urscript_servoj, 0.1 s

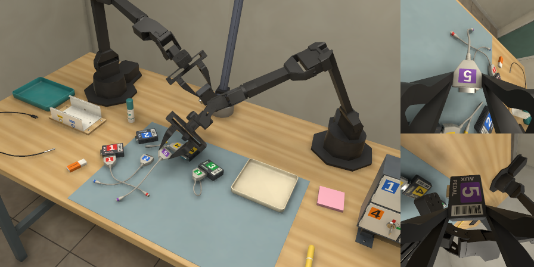R joints 68 -2 108 -159 -32 -163, 201 -14 206, 8 71 -70, -62 58 52, 49. L joints 61 32 84 150 -21 93, 394 -59 80, 50 -54 -68, -3 -80 60, 39. Camera 1156 304 828, -74 -25 -62, -35 94 4
servoj([1.1886, -0.0421, 1.8779, -2.7709, -0.5658, -2.8368]) # right
rq_move(66) # right
servoj([1.0637, 0.5572, 1.4620, 2.6251, -0.3591, 1.6236]) # left
rq_move(105) # left

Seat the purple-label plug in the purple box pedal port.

rq_move(104) # right
servoj([1.0487, 0.5114, 1.5810, 2.6019, -0.1840, 1.7291]) # left
rq_move(143) # left
